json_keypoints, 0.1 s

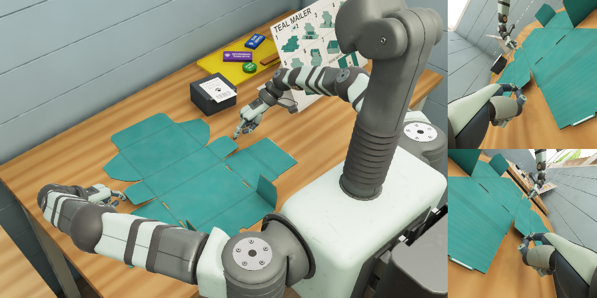R 606 -255 13, 2 14 -99, 26 96 14, 0, tips 28 65 79, 24 92 102, 5 34 54, -9 32 49. L 603 248 17, 3 -13 -99, -26 96 -14, 0, tips 28 -66 80, 24 -92 102, 4 -34 54, -9 -31 49. Base. Camera -196 485 1010, 56 -44 -70, -62 -78 0
{"right": {"points": [604.5, -272.4, 132.3, 603.7, -264.8, 12.1, 608.9, -245.7, 14.9], "thumb": [27.9, 65.3, 79.3], "index": [23.9, 92.1, 101.9], "middle": [4.9, 33.9, 53.7], "ring": [-8.6, 31.5, 49.2]}, "left": {"points": [599.6, 263.7, 135.6, 600.9, 257.3, 15.3, 606.1, 238.2, 18.1], "thumb": [27.8, -65.6, 79.6], "index": [24.1, -92.0, 101.7], "middle": [4.2, -33.9, 54.1], "ring": [-8.5, -31.5, 49.2]}, "base": [0.0, 0.0, 0.000]}

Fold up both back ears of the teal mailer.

{"right": {"points": [602.9, -272.3, 115.8, 601.9, -263.3, -4.3, 607.3, -244.2, -1.2], "thumb": [27.8, 65.2, 79.3], "index": [23.8, 92.0, 101.9], "middle": [4.6, 33.6, 54.2], "ring": [-8.5, 31.8, 49.9]}, "left": {"points": [599.8, 261.6, 120.2, 601.0, 253.7, 0.0, 606.1, 234.6, 3.0], "thumb": [27.4, -66.3, 79.2], "index": [24.1, -92.7, 101.8], "middle": [4.2, -33.6, 54.0], "ring": [-8.5, -31.0, 49.7]}, "base": [0.1, 0.0, 0.000]}
